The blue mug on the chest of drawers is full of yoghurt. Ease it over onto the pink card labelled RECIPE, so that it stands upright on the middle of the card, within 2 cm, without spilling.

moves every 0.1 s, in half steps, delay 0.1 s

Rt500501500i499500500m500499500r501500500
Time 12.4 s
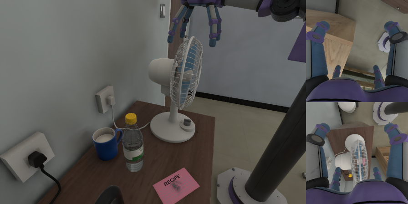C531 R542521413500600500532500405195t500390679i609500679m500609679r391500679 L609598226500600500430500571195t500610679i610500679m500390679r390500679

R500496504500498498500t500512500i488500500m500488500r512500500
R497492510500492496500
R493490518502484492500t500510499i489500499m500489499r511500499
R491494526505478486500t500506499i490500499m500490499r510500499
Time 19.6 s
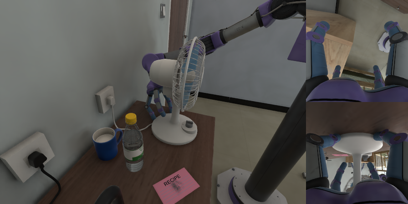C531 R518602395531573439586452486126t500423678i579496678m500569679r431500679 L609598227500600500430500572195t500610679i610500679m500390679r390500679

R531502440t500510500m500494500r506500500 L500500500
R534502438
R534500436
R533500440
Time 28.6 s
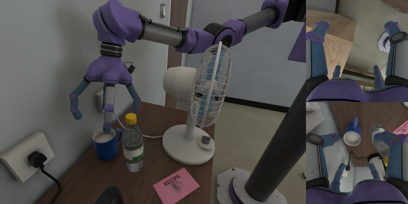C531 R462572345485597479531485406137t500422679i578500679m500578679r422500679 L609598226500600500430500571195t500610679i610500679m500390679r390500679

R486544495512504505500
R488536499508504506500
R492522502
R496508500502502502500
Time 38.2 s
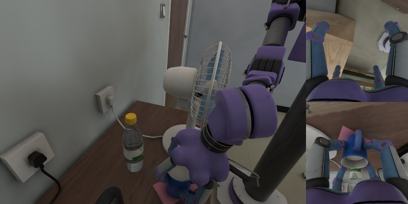C531 R518598313473595518407478472072t500448678i541501678m500540678r449500678 L609598226500600500430500571195t500610679i610500679m500390679r390500679

Rt500499500i501500500m500501500r499500500
Rt500497500i503500500m500503500r497500500
Rt500495500i505500500m500504500r496500500
Rt500483500i526499500m500525500r485500500
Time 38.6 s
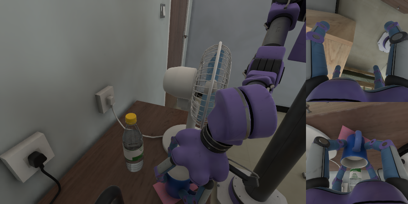C531 R518598313473595518407478472079t500445678i544501678m500544678r445500679 L609598226500600500430500571195t500610679i610500679m500390679r390500679

Rt500482500i528499500m500528499r481500499
Rt500490500i520499500m500521500r488500500
Ri508500500r496500500
hold
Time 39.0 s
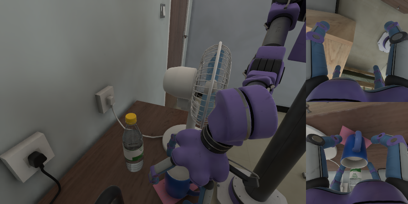C531 R518598313472594518407478472120t500429679i569500679m500570679r430500679 L609598226500600500430500571195t500610679i610500679m500390679r390500679

R500498500t500501500
R500486500
R500468500
R500440498
R498420496
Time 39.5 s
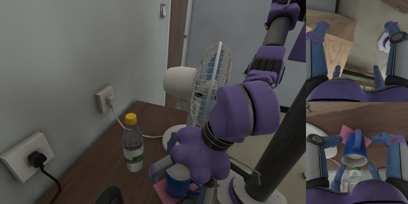C531 R518594313472594518407478472120t500430679i570500679m500570679r430500679 L609598226500600500430500571195t500610679i610500679m500390679r390500679

R494412492
R491416489500500500500
R491432489
R492454492
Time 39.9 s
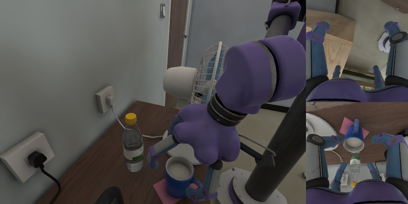C531 R516576311472594517407478472120t500430679i570500679m500570679r430500679 L609598226500600500430500571195t500610679i610500679m500390679r390500679

R494480496
hold
R500500500
hold
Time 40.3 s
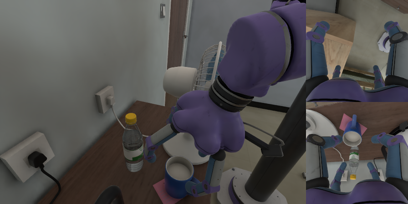C531 R516572311472594518407478472120t500430679i570500679m500570679r430500679 L609598226500600500430500571195t500610679i610500679m500390679r390500679

hold
R492488496502496500500t500512500i488500500m500488500r512500500
R481474489506494498500
R465454486510490497500t500512500i488500500m500488500r512500500
R455440487510484495500t500507500m500493500r507500500
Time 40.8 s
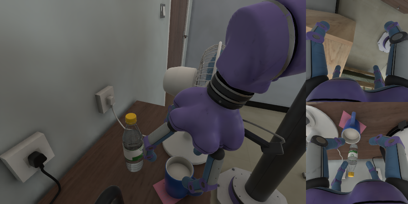C531 R512567309473594521408480467097t500442679i559500679m500559679r441500679 L609598226500600500430500571195t500610679i610500679m500390679r390500679

R444432501509476490500t500508498i488500497m500488497r512500497
R437436514505472486500t500504500i496500500m500496500r505500500
R436446530503468484500t500501500i498500500m500497500r503500500
R443456543501466482500t500512497i483500495m500482495r517500495
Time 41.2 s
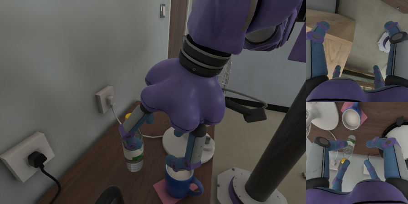C531 R500554311477595521415490449084t500448678i552500678m500552678r449500678 L609598227500600500430500571195t500610679i610500679m500390679r390500679

R449466553499466482500t500501501i499500501m500499501r500500501
R451474557497466482500t500507499i489500498m500489498r511500498
R453482559497466482500t500495502i508500503m500509503r492500503
R456486562497466482500t500496501
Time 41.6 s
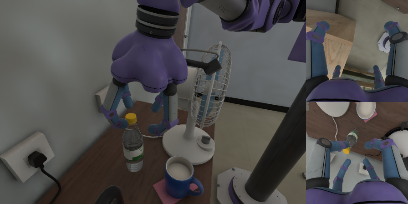C531 R490548323486598515430500429069t500454678i543500677m500543677r457500677 L609598226500600500430500571195t500610679i610500679m500390679r390500679

R460494566497466484500
R460500566495464486500
R462506566493464488500
R466508566491464487500r499500500
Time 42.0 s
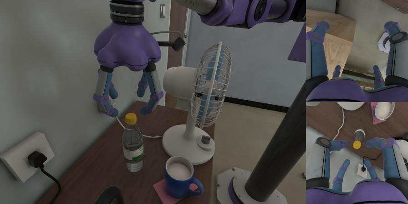C531 R481548336493599509451504413081t500449679i550500679m500550679r450500679 L609598226500600500430500571195t500610679i610500679m500390679r390500679

R470516568491464489500
R472520567490464491500
R476528565490464491500
R480532563488464491500
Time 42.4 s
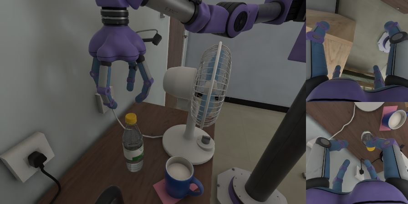C531 R476552349499600501476500403082t500449679i550500679m500551679r449500679 L609598226500600500430500571195t500610679i610500679m500390679r390500679

R489536561488464493500
R495540558486464493500
R503546552486466493500
R509550551484466493500
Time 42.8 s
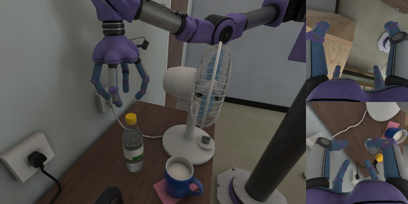C531 R474560361505600492502491400082t500449679i550500679m500551679r449500679 L609598226500600500430500571195t500610679i610500679m500390679r390500679

R521554545484466491500
R534560542483468489500
R548566535481472487500
R562572530477478483500
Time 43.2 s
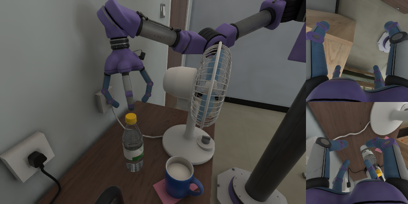C531 R481572369515597482524478405082t500449679i550500679m500551679r449500679 L609598226500600500430500571195t500610679i610500679m500390679r390500679

R573572524477486477500
R579570518478496471500
R579560513480504467500
R574552508480508463500
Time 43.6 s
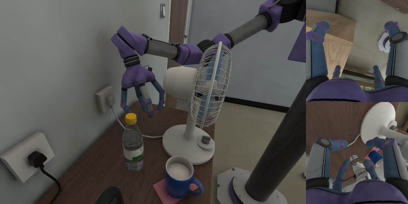C531 R498586373533589468523460412082t500449679i550500679m500551679r449500679 L609598226500600500430500571195t500610679i610500679m500390679r390500679

R568542504482512463500
R562536501484512463500
R556528499484512463500
R552522497486512461500
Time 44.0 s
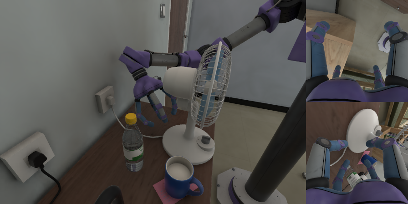C531 R512593373551573455505446416082t500449679i550500679m500551679r449500679 L609598226500600500430500571195t500610679i610500679m500390679r390500679

R550516493486512463500
R549512489488510465500
R539508486489508473500
R529504488493504482500
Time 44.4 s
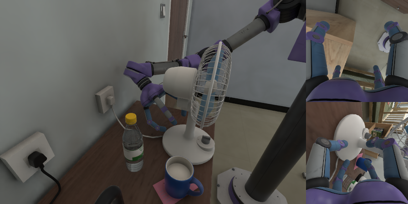C531 R522595371563556445485440421082t500449679i550500679m500551679r449500679 L609598226500600500430500571195t500610679i610500679m500390679r390500679

R514502493497502490500
R504500498
hold
hold
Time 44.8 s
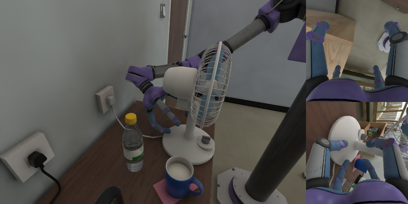C531 R524595370564552444481440423082t500449679i550500679m500551679r449500679 L609598226500600500430500571195t500610679i610500679m500390679r390500679

hold
R502500498t500502499i496500499m500496499r504500499
R506500494t500510497i486500496m500486496r514500496
R508502492t500504499i494500498m500494498r506500498
R508502492498500498500t500510498i486500496m500485496r515500496
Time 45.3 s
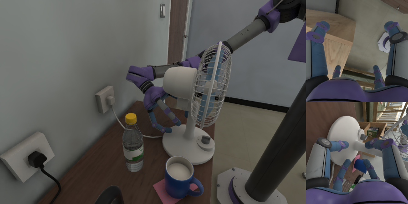C531 R525595369564552444481440422066t500456677i541500676m500542676r458500676 L609598226500600500430500571195t500610679i610500679m500390679r390500679

R508502492t500496502i506500502m500506502r494500502
R510500493
R511500491t500494502r490500503
R508502492
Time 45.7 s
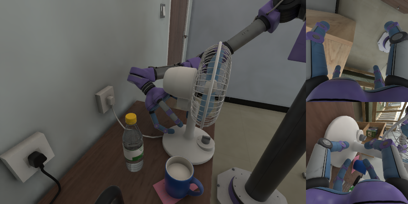C531 R527595368565551444481439423074t500453679i546500678m500546678r454500678 L609598226500600500430500571195t500610679i610500679m500390679r390500679

R508502492i502500501
R508500492
R508500492498500498500
R508500492
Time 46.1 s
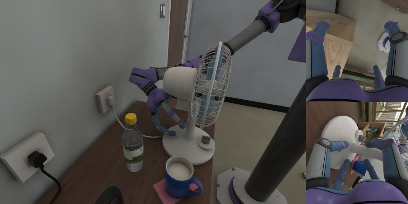C531 R529596366565550443481439423075t500452679i548500679m500547678r452500679 L609598226500600500430500571195t500610679i610500679m500390679r390500679

R508502492
R508500492
R508500492
R510500493
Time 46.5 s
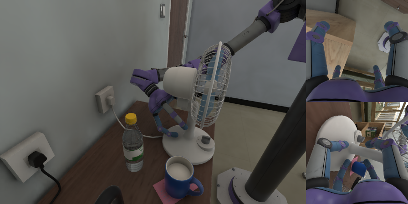C531 R531596365565550443480439423075t500452679i548500679m500547678r452500679 L609598226500600500430500571195t500610679i610500679m500390679r390500679

R510502493
R508502492498500498500
R508500492
R508500492
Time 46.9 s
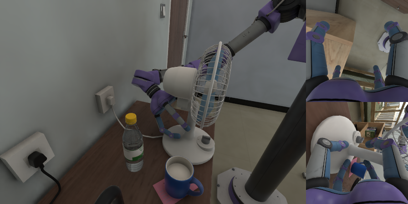C531 R533596363566549443480438424075t500452679i548500679m500547678r452500679 L609598226500600500430500571195t500610679i610500679m500390679r390500679

R508500494
hold
hold
hold
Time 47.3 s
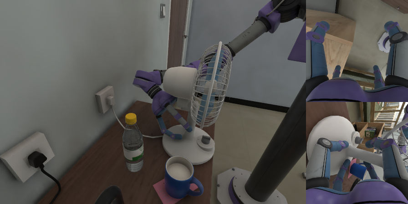C531 R534596362566549443480438424075t500452679i548500679m500547678r452500679 L609598226500600500430500571195t500610679i610500679m500390679r390500679

Rt500512500i488500500m500489501r512500500
hold
Rt500512500i487500500m500488500r512500500
Rt500504499i493500498m500493498r506500498
Rt500514494i480500491m500480491r520500491
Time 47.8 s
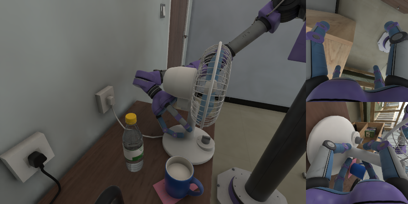C531 R534596362566549443480438424051t500465679i536500679m500536679r464500679 L609598226500600500430500571195t500610679i610500679m500390679r390500679

Rt500505498i492500497m500492497r507500497
Rt500511495i480501491m501481491r518499492
Rt500519491i469501484m502471485r527496486
Ri469502483m502470484
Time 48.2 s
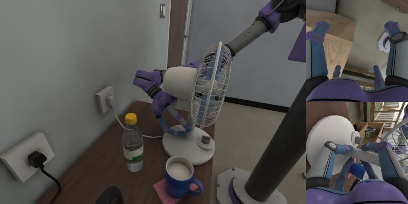C531 R534596362566549443480438424041t500470677i532499678m498531677r471504676 L609598226500600500430500571195t500610679i610500679m500390679r390500679

Rt500517491i472503484m503473485r522492488
Rt500515493i476504487m504477488r516489492
Rt500512494i479504489m505480490r512488494
Rt500511495i481505490m506482491r510487495
Rt500510495i483505491m506484492r508486496
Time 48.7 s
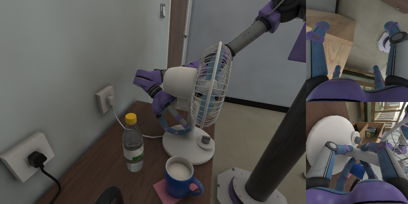C531 R534595362565550443480439424040t500470677i531498678m497530677r474507675 L609598226500600500430500571195t500610679i610500679m500390679r390500679

R496504508t500509496i483505492m507485493r507485497
R493502516i484506492r506484497
R491502526i483506492m507485493
R488500535t500507497i484507492m507486493r506485497
R483502545t500504498i486507493m508486493r506486498 L500498500
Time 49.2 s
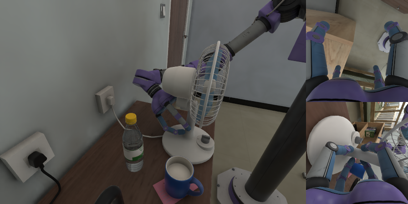C531 R533595364565549443480438424037t500476674i531500678m497533679r472503676 L609598226500600500430500571195t500610679i610500679m500390679r390500679

R483502551t500499501i489500495m503487494r507497497
R483502551t500490505i506498503m504494498r491504505
R483502551i512497506m505490497r489506506
R490502533i510499505m506489497r491502504 L500500502
